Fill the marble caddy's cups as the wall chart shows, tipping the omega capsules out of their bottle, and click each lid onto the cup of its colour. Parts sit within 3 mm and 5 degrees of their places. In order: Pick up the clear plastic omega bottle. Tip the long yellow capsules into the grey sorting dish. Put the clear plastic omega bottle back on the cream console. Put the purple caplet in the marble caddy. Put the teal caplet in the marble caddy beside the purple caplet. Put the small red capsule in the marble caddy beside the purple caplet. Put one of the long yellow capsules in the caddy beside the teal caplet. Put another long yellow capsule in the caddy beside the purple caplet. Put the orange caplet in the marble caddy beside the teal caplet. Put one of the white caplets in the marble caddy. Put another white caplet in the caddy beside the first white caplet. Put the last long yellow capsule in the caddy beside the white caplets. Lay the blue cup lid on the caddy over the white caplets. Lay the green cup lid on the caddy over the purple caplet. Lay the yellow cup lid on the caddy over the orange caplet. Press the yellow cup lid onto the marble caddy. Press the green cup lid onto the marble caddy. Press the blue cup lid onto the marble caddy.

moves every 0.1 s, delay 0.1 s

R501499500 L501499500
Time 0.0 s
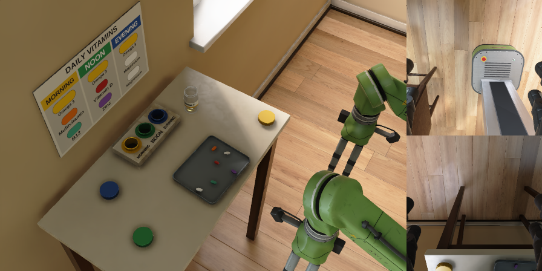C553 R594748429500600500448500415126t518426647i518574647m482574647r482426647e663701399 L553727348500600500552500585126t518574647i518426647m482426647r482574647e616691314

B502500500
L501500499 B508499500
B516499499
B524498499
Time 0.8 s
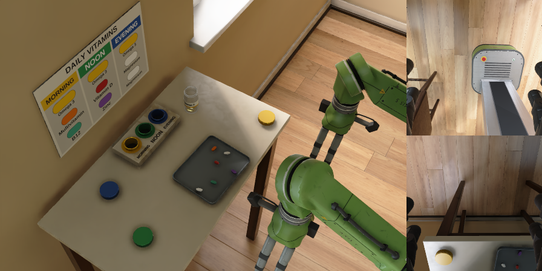C553 R579748440500600500447500415126t518426647i518574647m482574647r482426647e648701410 L538727359500600500553500585126t518574647i518426647m482426647r482574647e601691325

B554497498
B557496498
B558496499
B559496498
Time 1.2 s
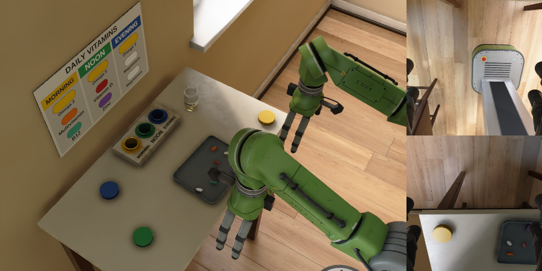C553 R560748454500600500447500415126t518426647i518574647m482574647r482426647e629701424 L519727374500600500553500585126t518574647i518426647m482426647r482574647e582691339

B559496498
B557496498
B554496498
B551497498
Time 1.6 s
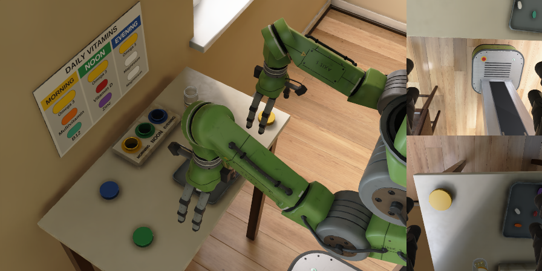C553 R541748469500600500446500416126t518426647i518574647m482574647r482426647e610701438 L499727389500600500554500584126t518574647i518426647m482426647r482574647e562691353

B547497499
B541497499
B533498499
B526498499
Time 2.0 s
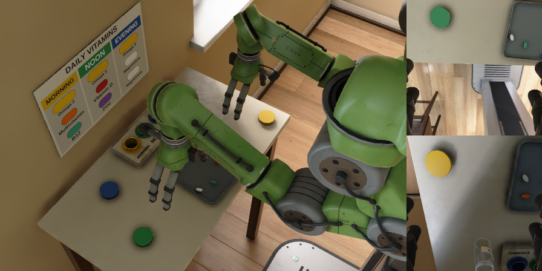C553 R527748480500600500446500416126t518426647i518574647m482574647r482426647e597701448 L485727400500600500554500584126t518574647i518426647m482426647r482574647e548691364

B518499499
B510499500
hold
hold
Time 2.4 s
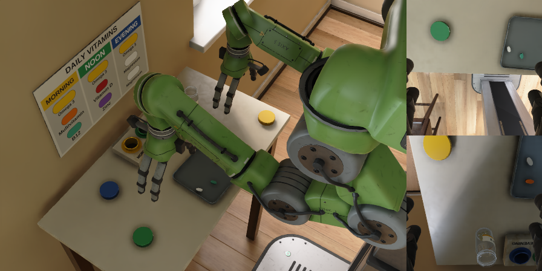C553 R523748483500600500446500416126t518426647i518574647m482574647r482426647e593701451 L481727403500600500554500584126t518574647i518426647m482426647r482574647e544691366

hold
hold
L499500501
hold
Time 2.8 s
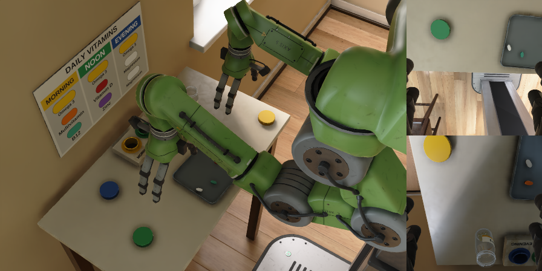C553 R524748482500600500446500416126t518426647i518574647m482574647r482426647e592701451 L481727402500600500554500584126t518574647i518426647m482426647r482574647e544691367

hold
hold
hold
R506500509500502500500 L505500510501499505500t500498500i500502500m500502500r500498500
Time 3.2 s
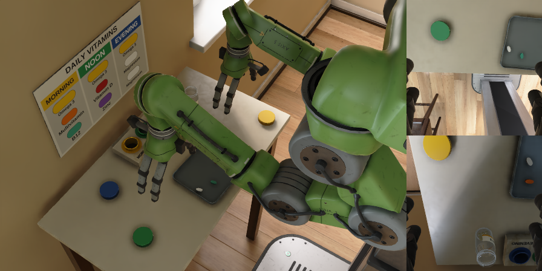C553 R524748482500600500446500416126t518426647i518574647m482574647r482426647e592701451 L481727403500600500554500584126t518574647i518426647m482426647r482574647e544691367

R510503522500504500500 L509502522503498509500t500492500i500508500m500508500r500492500
R515505535500505500500e499500504 L513503536504497514500t500488500i500512500m500512500r500488500e511523498
R520506543500506500500 L516504545505495518500t500489500i500511500m500511500r500489500
R525507548500508500500 L518505551507495521500t500492500i500504500m500504500r500496500
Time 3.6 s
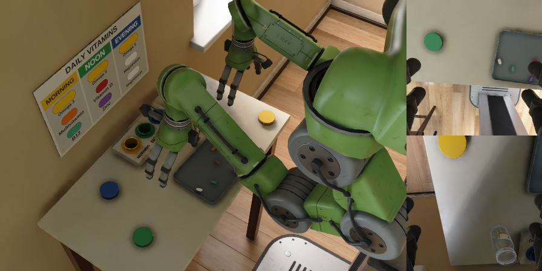C553 R528749493500600500441500419126t518426647i518574647m482574647r482426647e592701453 L484728413485599503551505586112t518564647i518436647m482436647r482564647e546698367

R528507550501509500500 L519505553508495522500i500504500m500504500r500496500
R531508549501509500500e500501508 L520505555509495522500t500503501i500506501m500506501r500495501e505521503
R534508547501509500500e502502514 L520505555510495522500t500494502i500521501m500521501r500479501e503508502
R539509543501509500500 L519506555510495522500t500500499i500501500m500501500r500499500
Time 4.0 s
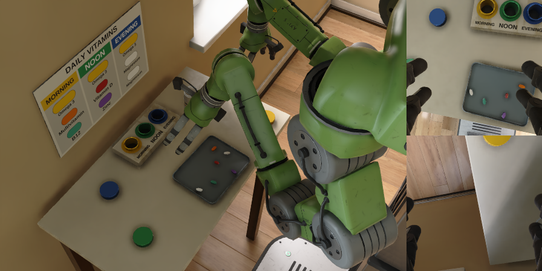C553 R539753514500600499432499427126t518426647i518574647m482574647r482426647e592701458 L491730436454588511541510590102t518561648i518442647m482442647r482558647e549709367

R542509540501509500500 L519507555511495522500t500495500i500505500m500505500r500495500
R546510535501509499500 L519507556511496522500t500502499i500491499m500491499r500509499
R549510531501509499500 L519507555511497522500t500501499
R552509525501509499500 L518507555511497523500i500494499m500494499
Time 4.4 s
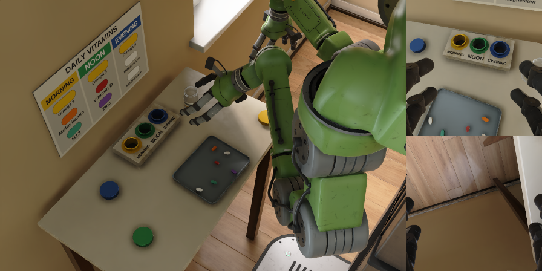C553 R560758532500600500422499438126t518426647i518574647m482574647r482426647e596703464 L498732463426564518531509595097t518558647i518445647m482445647r482556647e551713377

R554509521501508499500 L518507554511497522500
R556509517500508500500 L517506551511498521500
R556509515500509500500 L515505546510499519500
R557509512501509499500 L511505536508499515500
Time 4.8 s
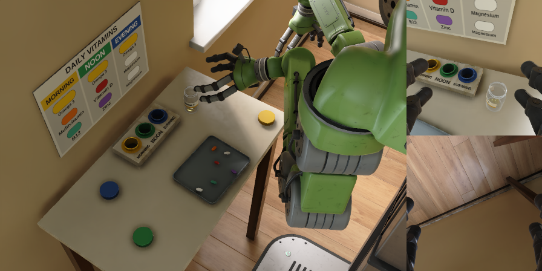C553 R583762540499600499414499448126t518426647i518574647m482574647r482426647e601705466 L505734485410536523525503597100t518558646i518442647m482442647r482558647e555713394

R556508510501509499500 L507504526506500510500
R553508506500508499500 L502502513504500506500
R549507504500507499500e510498505
R539505502501506499500
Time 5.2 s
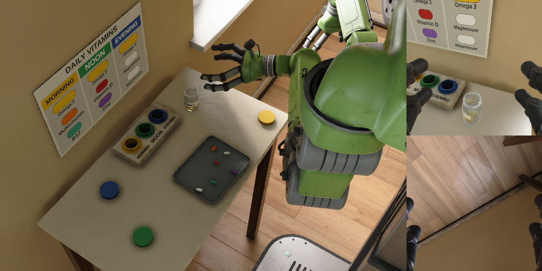C553 R605766544499600499409499458126t518426647i518574647m482574647r482426647e606705467 L507735493406525524524500597100t518558646i518442647m482442647r482558647e557711401

R529503501501504499500 L500499497
R515502500500502499500
R505499500
hold
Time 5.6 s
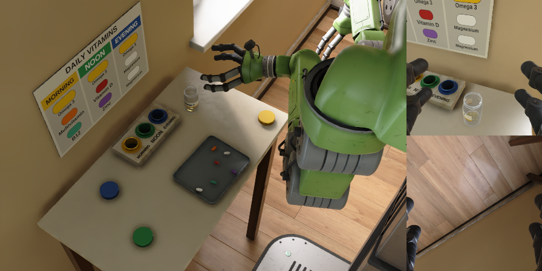C553 R613767545500600500407500462126t518426647i518574647m482574647r482426647e607705468 L507735493406525524525500597100t518558646i518442647m482442647r482558647e557711401

R500499499
hold
hold
R500498498
R500498498 L501498497
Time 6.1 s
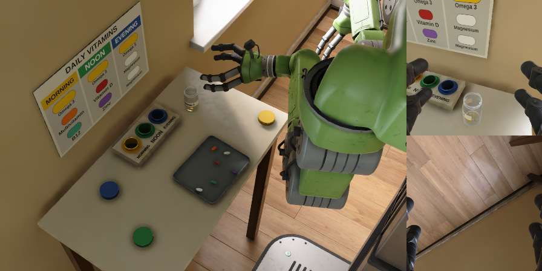C553 R613767545500600500407500462126t518426647i518574647m482574647r482426647e607705468 L507735493406525524525500597100t518558646i518442647m482442647r482558647e557711401

hold
hold
hold
R500500499e500499501 L500501498e500507500
R501506499e500498501 L500507498e500513500
